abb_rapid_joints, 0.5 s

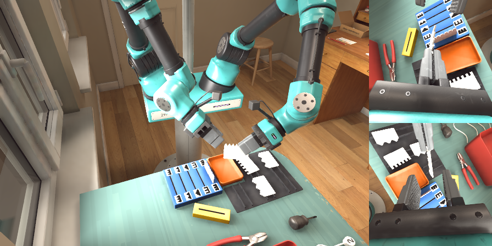R joints -15 28 138 -31 -28 140, 541 -61 180, 52 63 -58, 85 -31 42, 40. L joints -10 41 100 51 46 28, 580 17 160, 0 -82 -58, -85 31 -43, 2. Camera 1018 -279 676, -74 18 -64, 24 97 -1
T_ROB_R: MoveAbsJ [-15.0,28.4,137.8,-31.1,-28.1,139.9], vmax, fine, tool0;
T_ROB_R: g_MoveTo 39.6;
T_ROB_L: MoveAbsJ [-9.8,41.1,99.8,51.5,45.8,28.4], vmax, fine, tool0;
T_ROB_L: g_MoveTo 1.6;

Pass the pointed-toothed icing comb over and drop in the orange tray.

T_ROB_R: MoveAbsJ [-16.5,32.6,134.7,-28.4,-29.2,137.9], vmax, fine, tool0;
T_ROB_L: g_MoveTo 0.4;
